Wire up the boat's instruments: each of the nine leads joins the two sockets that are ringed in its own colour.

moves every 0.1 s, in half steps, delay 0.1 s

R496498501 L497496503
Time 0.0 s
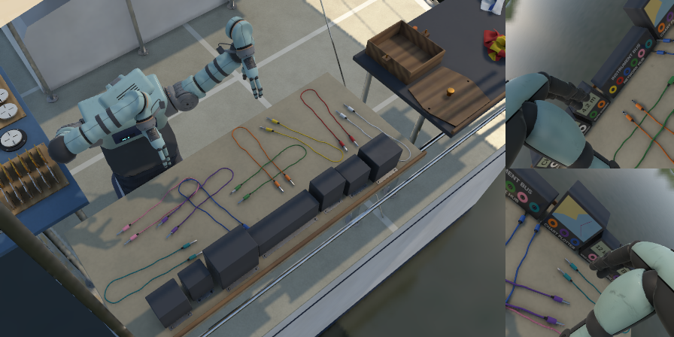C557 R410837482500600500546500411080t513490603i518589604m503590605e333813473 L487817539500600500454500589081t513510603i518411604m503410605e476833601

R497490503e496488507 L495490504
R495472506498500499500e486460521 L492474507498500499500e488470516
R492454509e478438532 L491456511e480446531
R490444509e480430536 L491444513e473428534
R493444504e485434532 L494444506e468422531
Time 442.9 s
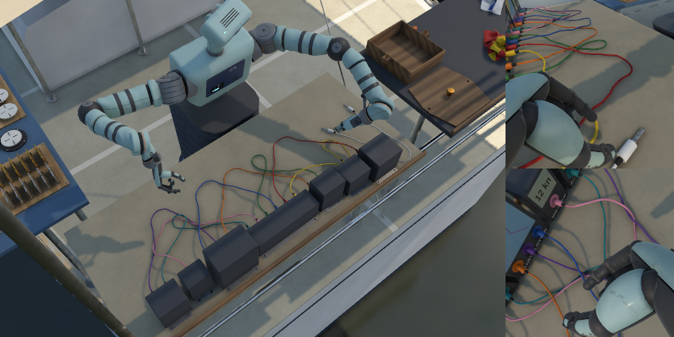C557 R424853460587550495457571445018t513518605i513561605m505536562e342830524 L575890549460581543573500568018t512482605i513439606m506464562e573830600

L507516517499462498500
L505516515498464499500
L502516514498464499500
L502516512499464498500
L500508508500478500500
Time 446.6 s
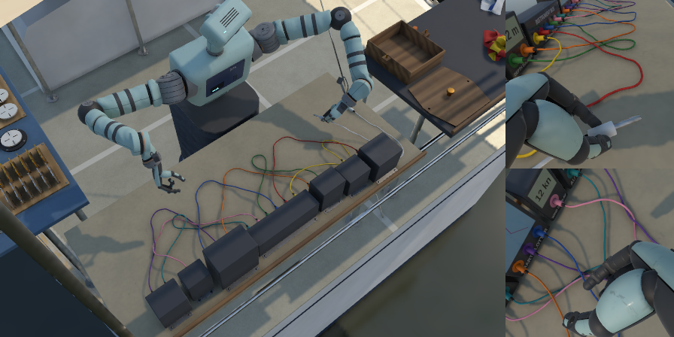C557 R424853460587550495457571445018t513518605i513561605m505536562e342830524 L559890562447582523540500592004t513473604i513451605m506462553e576821631

L419454550t501489497i501511496
L416454547i502511496
L417456538501502502500
L442468522504516501500
L469480507508528498500
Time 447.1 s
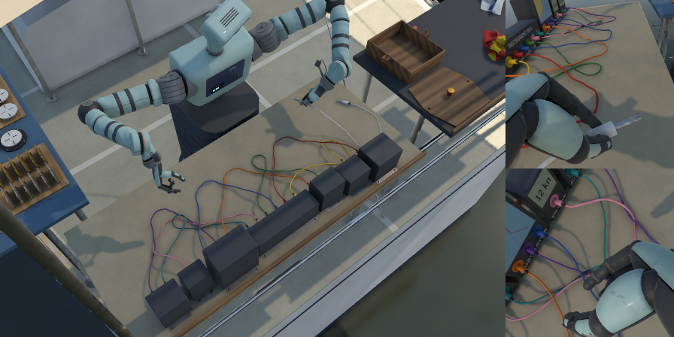C557 R424853460587550495457571445018t513518605i513561605m505536562e342830524 L537878574447582524542500591003t513473604i513451605m506462553e570816650

L483488499508534498500e508480445
L487492498508536498500t501492498i501507498
L487492498507538496500t501495499i500504499
L484492496506536494500m500500502
L486492496506536494500m500501502
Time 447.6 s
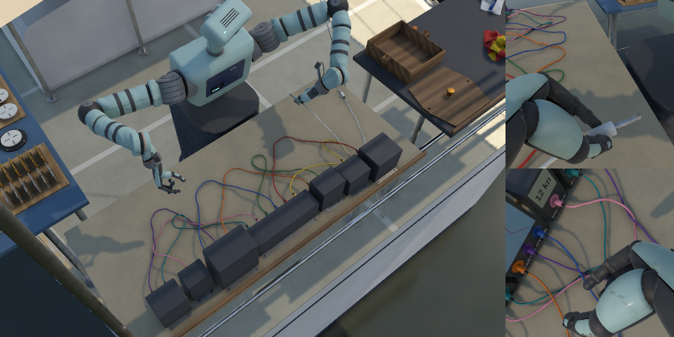C557 R424853460587550495456571445018t513518605i513561605m505536562e342830524 L533876574462581546569492572004t513473604i513451606m506462553e572812638

L489494497506536494500
L490496495504536493500
L492496494504536493500
L490494495504536493500
L490494495504536493500
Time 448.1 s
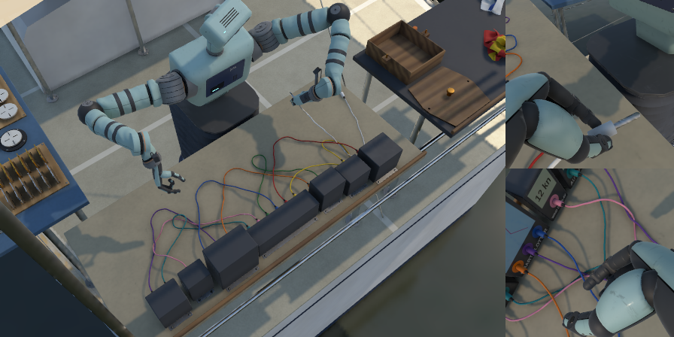C557 R424853460587550495456571445018t513518605i513561605m505536562e342830524 L531875572486579559589483543004t513473605i513451606m506463555e571809622

L492496494503536491500
L493498492501534491500
L495498491501534491500
L495498491501536491500
L495498491500536492500
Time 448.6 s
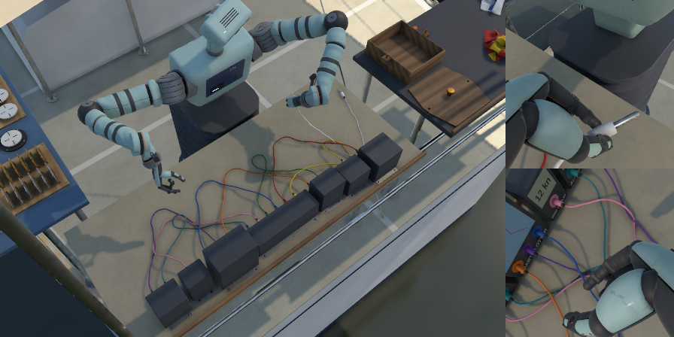C557 R424853460587550495456571445018t513518605i513561605m505536562e342830524 L530875569513578561596475511004t513473605i513451606m506463555e568806607

L497498490500536492500e473484454
L500500492500536492500
L499500490498536492500
L499500490497536490500
L501500489497536490500
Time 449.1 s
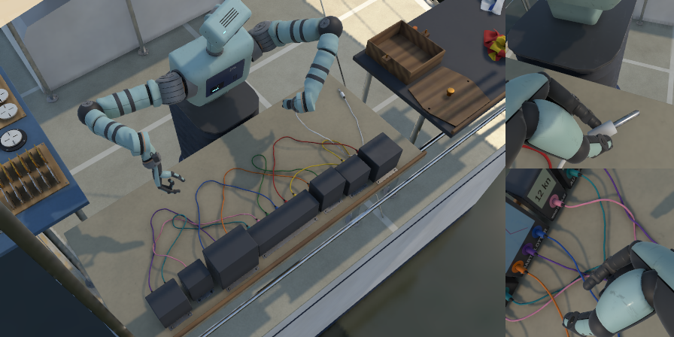C557 R424853460587550495456571445018t513518605i513561605m505536562e342830524 L530875566539576551592468478004t514473605i513451606m506463555e561802596

L501502489498536492500
L503502489496536493500
L504502486496536493500
L504502486493536492500
L505504488493536492500
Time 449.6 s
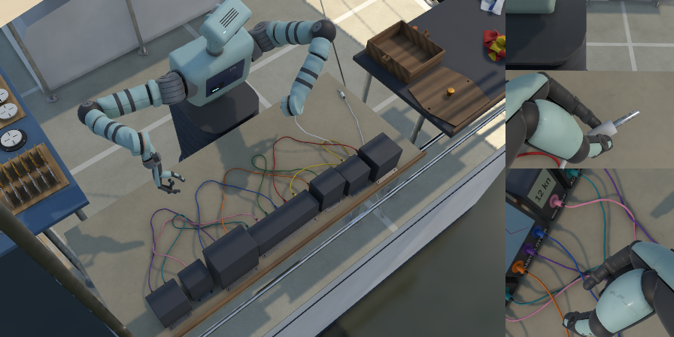C557 R424853460587550495456571445018t513518605i513561605m505536562e342830524 L532876561560574532576460449004t514473605i513451606m506463555e554799588

L507504488494536494500
L508504485494536495500
L508506485494536494500
L510506484492536494500
L509506483493536496500
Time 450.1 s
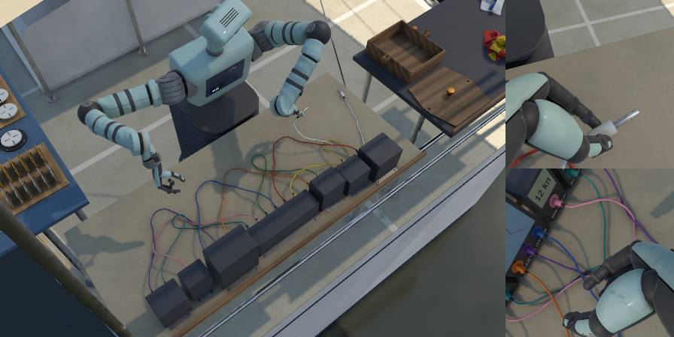C557 R424853460587550495456571445018t513518605i513561605m505536562e342830524 L534878555571570505552452429004t514473605i513450606m506463555e549797584

L512506484493536496500
L512506484491536497500
L513506481491534497500
L513508481491536499500
L515508481491536499500
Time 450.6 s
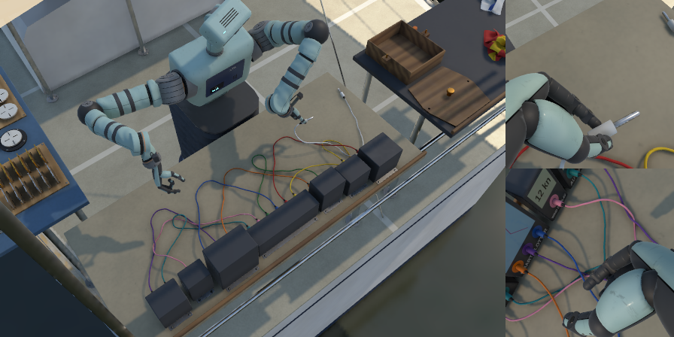C557 R424853460587550495456571445018t513518605i513561605m505536562e342830524 L538881548570567475525445420004t514473605i513450606m506463555e547795583

L515508481491536499500m500500501
L517510480491536499500e502496506
L519510480491536499500
L518510478492536500500t500494498i501506498
L518510478490536503500t500495498i501505498
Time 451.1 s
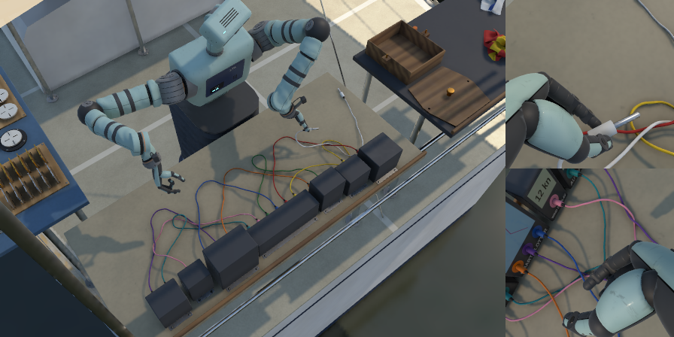C557 R424853460587550495457571445018t513518605i513561605m505536562e342830524 L542884541557564448496439421004t514473605i513451606m506463556e548794585

L520512477490536503500t500494498i501506498
L522512476490536503500t500492498i501507498m500500499
L521512475490536503500t501493498i501506498
L521512475492536502500i501507498
L521514475492536502500t501492498i501508498m500499499
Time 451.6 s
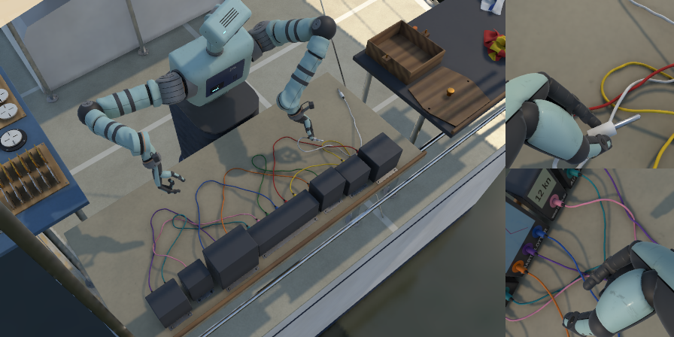C557 R424853460587550495457571445018t513518605i513561605m505536562e342830524 L547888533533560427472432432003t513473604i513451605m506463555e554797590

L523514474491536505500t501491497i501509497m500499498
L525514471491536505500t501490497i502510496
L525514471493536504500t501489497i502511496
L525514471494536506500
L526516469494534506500
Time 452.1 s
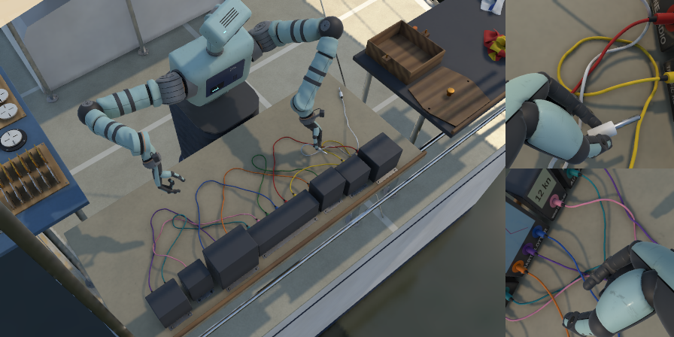C557 R424853460587550495457571445018t513518605i513561605m505536562e342830524 L552893524503556417454427449003t513473604i514451605m506462553e561803596

L529520464494528506500e523540506
L529520460495520506500e517542495
L528512462499512502500
L524502468
L516496483t501491497i501509497
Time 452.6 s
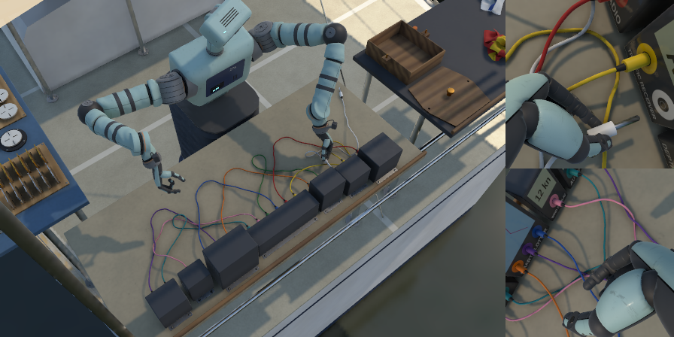C557 R424853460587550495456571445018t513518605i513561605m505536562e342830524 L559898513484553417448424461003t513472604i513451605m506462553e566812597

Lt501490497i501510497
Lt501493498i501507498
Lt501495499i501505499m500500501
L501496502
L507496496m500501502
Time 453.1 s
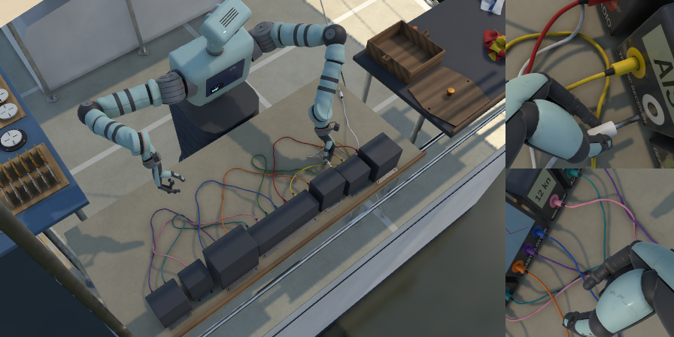C557 R424853460587550495456571445018t513518605i513561605m505536562e342830524 L561897511484553417448424461004t514473604i513450606m506462554e566812596

L514496490
L512498492
L508498493
L508496493
L508496493
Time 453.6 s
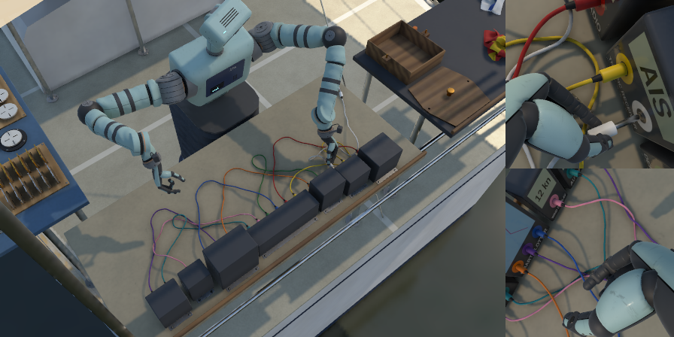C557 R424853460587550495456571445018t513518605i513561605m505536562e342830524 L563897508484553417448424461003t514473605i513450606m506463555e566813595

L505498496
hold
hold
hold
L505498494498498499500t500491497i501509497
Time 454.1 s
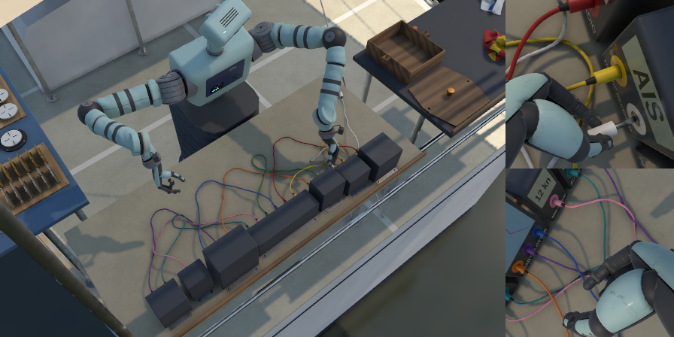C557 R424853460587550495456571445018t513518605i513561605m505536562e342830524 L564897507484553417448424461003t514473605i513451606m506463555e566814594

L509498487495496497500t501488496i502512496
L510498486t501487496m500499499
L511496488498498499500t502486495i503515494m500499498
L510496491t503483494i503517493
Lt503481493i503520492
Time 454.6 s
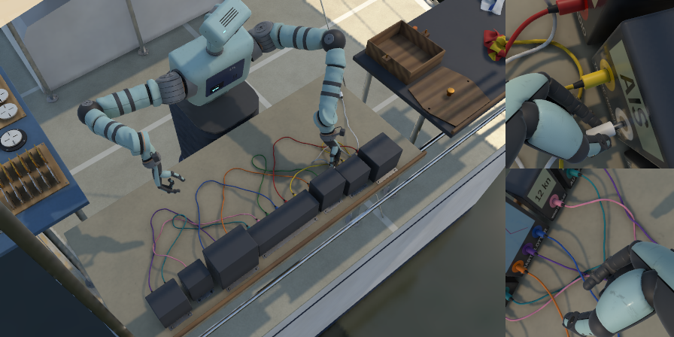C557 R424853460587550495457571445018t513518605i513561605m505536562e342830524 L566897504487551415448423462002t513472604i514451606m506462554e565815592

Lt504478491i503522490
Lt504476490i503524488
Lt505474488i505526487
Lt504480492i504520491
Lt501493498i501507498
Lt500501500i500499500
Lt500502500i500499500
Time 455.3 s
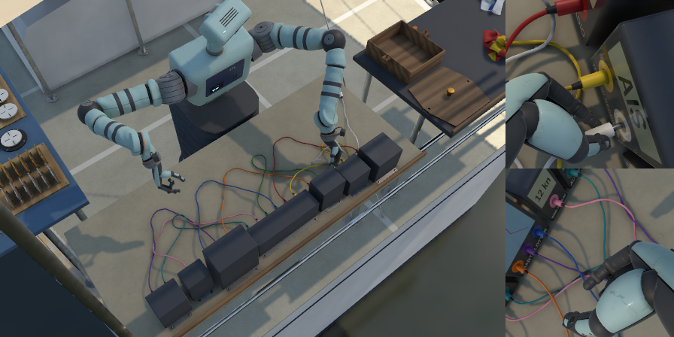C557 R424853460587550495457571445018t513518605i513561605m505536562e342830524 L566897504487551415448423462003t512472604i513451606m506462553e565815592

Lt501502500i500499500
Lt501502500i500498500
Lt501505500i500494499m500500501
Lm500501504
Lt500502500m499500504
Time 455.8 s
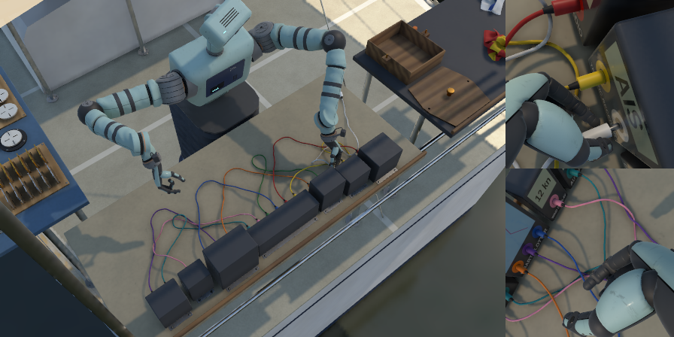C557 R424853460587550495456571445018t513518605i513561605m505536562e342830524 L567897504487551415448423462009t512476604i513446605m506462554e565815592

L499498504i499498500m499501506
Lt500499500m500501505
L495500512499496498500
L487500519495492497500m500500502e495490497
L483498520493490496500
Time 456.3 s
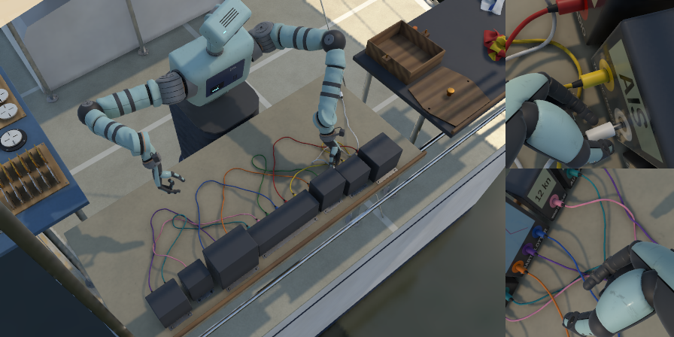C557 R424853460587550495456571445018t513518605i513561605m505536562e342830524 L566898505489551415448424461011t513477604i513444605m506464561e565815592

L482498518493488496500m500499501
L484498517494488495500
L486498515494490495500i500501500m500500501
L492498509
L497498505
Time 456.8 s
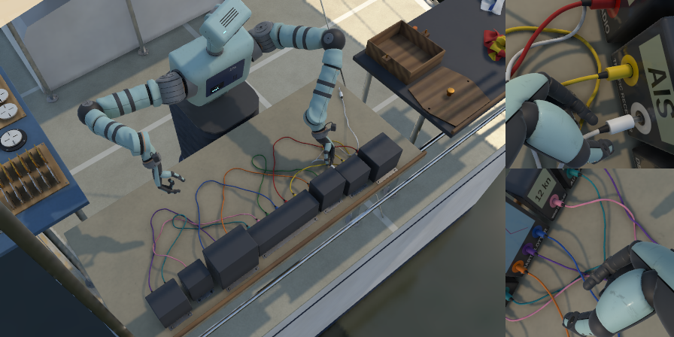C557 R424853460587550495457571445018t513518605i513561605m505536562e342830524 L562898509499546411449424461011t513477604i512444605m506463562e564814592

hold
Lt500496500i500504500
hold
L499498504t500496500i501505500
Lt500496500i501505500
Lt500496500i501505500
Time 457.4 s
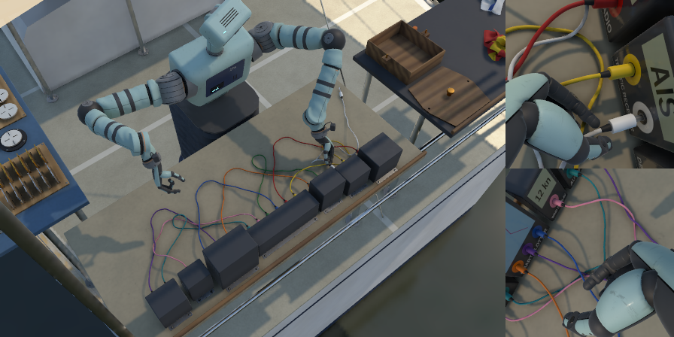C557 R424853460587550495456571445018t513518605i513561605m505536562e342830524 L562898509499546411449423461004t513473604i513449605m505464562e565814592

Lt500496500i500505500
Lt500496500i500505500
Lt500496500i501505500
Lt500496500
Lt500495500i500501500
